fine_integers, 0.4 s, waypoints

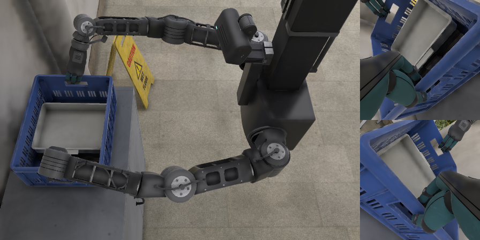R 749 -114 1058, 39 0 -92, 0 100 0, 4, tips 16 35 123, 21 54 125, 5 55 125, -12 55 122. L 752 276 1061, 39 22 -89, -8 97 21, 5, tips 15 -41 124, 21 -61 125, 4 -61 124, -13 -60 121. Base. Camera 365 687 2097, -2 -51 -86, -100 0 3
74864,-11399,105755,1,27383,-40,446,1618,3496,12261,2138,5418,12514,544,5467,12513,-1216,5487,12221,75155,27593,106060,-449,27197,3100,499,1524,-4055,12362,2079,-6052,12537,416,-6055,12383,-1282,-5979,12121,0,0,0

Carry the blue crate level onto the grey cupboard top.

74994,-11493,105131,64,27342,-57,0,1816,5796,11360,1968,3725,11719,516,4462,11996,-1217,4889,11924,75366,27720,105465,-511,27132,3120,0,1624,-6366,11262,2000,-4256,11834,456,-5184,11950,-1184,-5567,11996,-6,-9,2
